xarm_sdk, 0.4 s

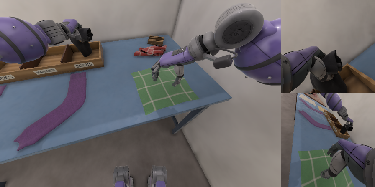R 457 -97 102, 0 0 -100, 43 90 0, 62, tips 15 9 124, 21 86 125, 4 86 125, -13 86 121. L 797 344 125, 59 5 -80, -80 -6 -60, 30, tips 15 -24 124, 21 -69 125, 4 -69 126, -13 -69 122. Base. Head 0 54. Camera 196 0 374, 59 0 -81, 0 -100 0
right.set_servo_cartesian([457.2, -97.5, 102.4, -180.0, -0.2, 154.8])
right.set_gripper_position(550)
right.move_thumb(15.0, 8.6, 124.4)
right.move_index(21.0, 85.7, 125.4)
right.move_middle(4.1, 85.6, 125.4)
right.move_ring(-12.7, 86.4, 121.4)
left.set_servo_cartesian([796.9, 344.0, 124.9, -143.4, 0.0, -85.5])
left.set_gripper_position(267)
left.move_thumb(14.8, -24.1, 123.9)
left.move_index(20.8, -69.4, 125.4)
left.move_middle(4.2, -69.2, 125.6)
left.move_ring(-13.0, -69.2, 121.9)
base.move(0.0, 0.0, 0.0)
head.move(0.0, 54.0)

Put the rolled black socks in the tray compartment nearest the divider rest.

right.set_servo_cartesian([457.0, -97.5, 102.4, -180.1, -0.1, 154.9])
right.set_gripper_position(548)
right.move_thumb(15.1, 8.2, 124.4)
right.move_index(20.3, 85.5, 125.4)
right.move_middle(3.6, 85.7, 125.3)
right.move_ring(-12.7, 86.9, 121.4)
left.set_servo_cartesian([799.7, 345.1, 120.1, -142.4, 0.0, -85.5])
left.set_gripper_position(257)
left.move_thumb(14.8, -25.1, 124.9)
left.move_index(20.7, -68.6, 125.3)
left.move_middle(4.2, -68.5, 125.5)
left.move_ring(-12.9, -69.1, 121.9)
base.move(0.0, -0.1, 0.0)
head.move(-0.1, 54.0)
